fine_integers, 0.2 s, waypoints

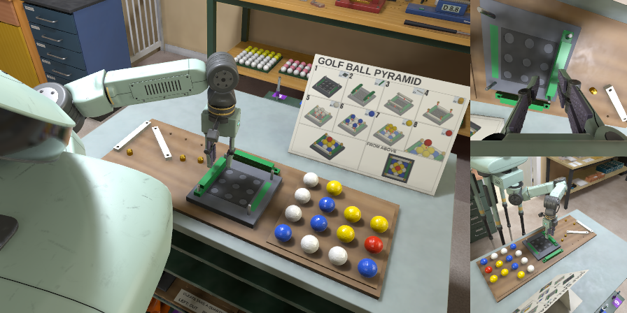R 649 -125 93, 0 0 -100, 1 100 0, 33. Base. Camera -50 -296 703, 75 14 -64, 22 -98 4
64899,-12490,9304,-208,-31400,-28,3328,0,0,0

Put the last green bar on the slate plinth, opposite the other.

65807,-13466,9398,2384,-31398,21,3329,6,0,0
